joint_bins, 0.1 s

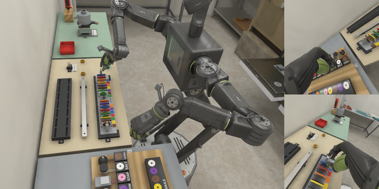R joints 106 33 -120 121 -107 104 8, 430 -223 121, 36 -4 -93, -7 -100 2, 17, tips 15 31 124, 24 65 125, 6 63 125, -10 40 65, -22 39 58. L joints 72 96 -62 132 -105 67 -140, 382 364 206, 1 0 -100, -100 0 -1, 0, tips 15 -42 124, 24 -50 125, 6 -50 125, -10 -42 60, -22 -40 55. Torso joints 444. Base. Camera 594 897 947, -26 -69 -67, -96 28 9

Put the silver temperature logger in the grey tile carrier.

128 128 128 128 128 128 128 47 128 128 128 128 128 128 128 128 128 128 128 128 128 128 128 128 128 128 128 128 128 128 0 128 128 128 128 128 128 128 128 128 128 128 128 128 128 128 128 128 128 128
